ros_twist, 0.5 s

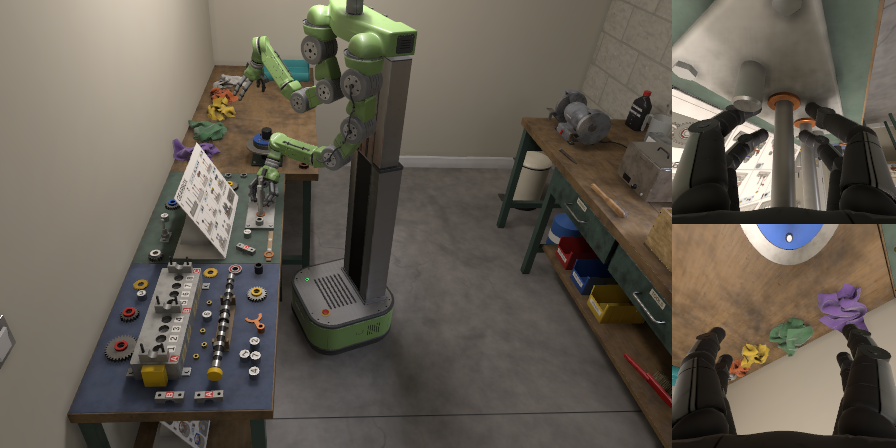R 282 -571 1112, 17 -34 -93, 88 47 -1, 126, tips 18 -74 147, 18 74 147, -18 74 147, -18 -74 147. L 393 -42 844, 46 39 -79, -64 77 1, 48, tips 19 31 147, 18 -33 146, -18 -26 146, -18 26 146. Base. Camera 849 1705 2023, -34 -74 -58, -92 39 5

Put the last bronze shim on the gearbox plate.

right_twist: {linear: {x: 0.000, y: 0.000, z: 0.000}, angular: {x: 0.00, y: 0.00, z: 0.00}}
right_gripper: {position: 0.126}
right_thumb: {thumb_x: 0.000, thumb_y: 0.000, thumb_z: 0.000}
right_index: {index_x: 0.000, index_y: 0.000, index_z: 0.000}
right_middle: {middle_x: 0.000, middle_y: 0.000, middle_z: 0.000}
right_ring: {ring_x: 0.000, ring_y: 0.000, ring_z: 0.000}
left_twist: {linear: {x: 0.000, y: 0.000, z: 0.030}, angular: {x: 0.00, y: 0.00, z: 0.00}}
left_gripper: {position: 0.048}
left_thumb: {thumb_x: 0.000, thumb_y: 0.000, thumb_z: 0.000}
left_index: {index_x: 0.000, index_y: 0.010, index_z: 0.000}
left_middle: {middle_x: 0.000, middle_y: -0.002, middle_z: 0.001}
left_ring: {ring_x: 0.000, ring_y: 0.002, ring_z: 0.001}
cmd_vel: {linear: {x: 0.000, y: 0.000}, angular: {z: 0.000}}
